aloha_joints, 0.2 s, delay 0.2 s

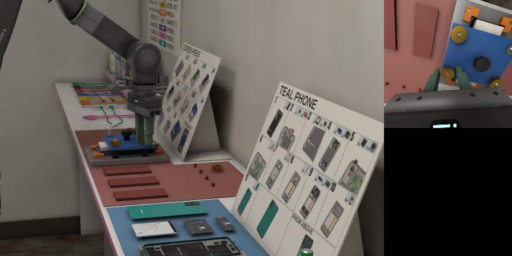R joints -5 38 88 0 54 167, 553 -22 67, 0 0 -100, -31 95 0, 36. Torso joints 354. Base. Camera 206 -1673 498, 27 93 -23, 96 -28 1
[-0.088, 0.663, 1.532, -0.003, 0.948, 2.916, 0.33, 0.354, 0.000, 0.000, 0.000]

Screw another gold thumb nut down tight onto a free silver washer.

[-0.090, 0.662, 1.533, -0.003, 0.948, 2.699, 0.38, 0.354, 0.000, 0.000, 0.000]
